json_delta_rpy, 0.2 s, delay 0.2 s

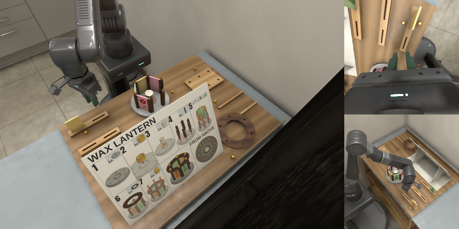R 393 -280 149, 0 1 -100, -93 -37 -1, 23. Base. Camera 944 -339 760, -44 35 -83, 61 79 1

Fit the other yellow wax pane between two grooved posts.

{"arm": {"position": {"x": -2.9, "y": -32.6, "z": -7.5}, "rotation": {"roll": 0.0, "pitch": 0.1, "yaw": -7.2}}}
